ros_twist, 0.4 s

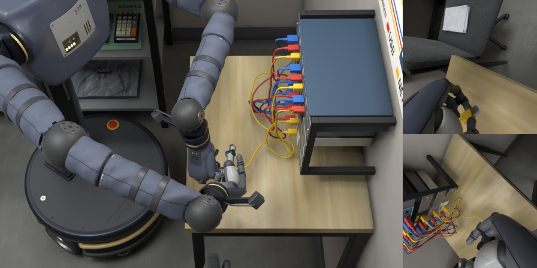R 641 -54 227, -51 86 -1, 32 18 -93, 15, tips 15 26 124, 15 68 126, 6 44 74, -10 40 66, -21 39 60. L 563 -27 66, 19 58 -79, -26 81 53, 4, tips 18 -33 107, 18 -58 109, 6 -45 63, -10 -42 56, -22 -42 51. Camera 1019 -656 1394, -34 43 -84, 81 58 -3

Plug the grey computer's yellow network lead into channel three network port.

right_twist: {linear: {x: -0.056, y: 0.041, z: -0.079}, angular: {x: -0.36, y: -0.11, z: 0.43}}
right_gripper: {position: 0.014}
right_thumb: {thumb_x: 0.000, thumb_y: 0.000, thumb_z: 0.000}
right_index: {index_x: 0.000, index_y: 0.000, index_z: 0.000}
right_middle: {middle_x: 0.000, middle_y: 0.000, middle_z: 0.000}
right_ring: {ring_x: 0.000, ring_y: 0.000, ring_z: 0.000}
right_little: {little_x: 0.000, little_y: 0.000, little_z: 0.000}
left_twist: {linear: {x: -0.029, y: 0.048, z: 0.020}, angular: {x: 0.31, y: 0.13, z: -0.63}}
left_gripper: {position: 0.000}
left_thumb: {thumb_x: 0.000, thumb_y: 0.000, thumb_z: 0.000}
left_index: {index_x: 0.000, index_y: 0.000, index_z: 0.000}
left_middle: {middle_x: 0.000, middle_y: 0.000, middle_z: 0.000}
left_ring: {ring_x: 0.000, ring_y: 0.000, ring_z: 0.000}
left_little: {little_x: 0.000, little_y: 0.000, little_z: 0.000}
